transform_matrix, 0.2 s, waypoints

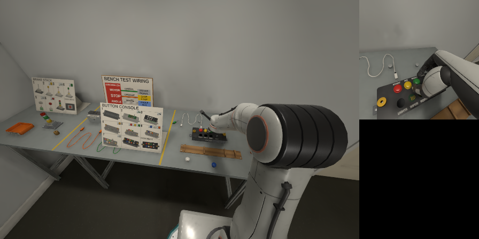R 688 30 930, 28 25 -93, 74 -67 5, 17, tips 23 40 177, 21 94 178, 10 63 92, -14 60 81, -31 58 74. Base. Head 8 41. Camera 25 169 1578, 75 11 -66, 14 -99 0
matrix: 0.605 0.745 0.282 0.688 0.702 -0.666 0.252 0.030 0.375 0.046 -0.926 0.930; gripper: 0.017; thumb: 0.023 0.040 0.177; index: 0.021 0.094 0.178; middle: 0.010 0.063 0.092; ring: -0.014 0.060 0.081; little: -0.031 0.058 0.074
base: 0.000 0.000 0.000
head: 0.141 0.715

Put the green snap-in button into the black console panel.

matrix: 0.610 0.737 0.291 0.694 0.695 -0.674 0.252 0.026 0.382 0.049 -0.923 0.940; gripper: 0.019; thumb: 0.022 0.038 0.176; middle: 0.009 0.062 0.100; ring: -0.014 0.058 0.089; little: -0.030 0.056 0.081
head: 0.139 0.715
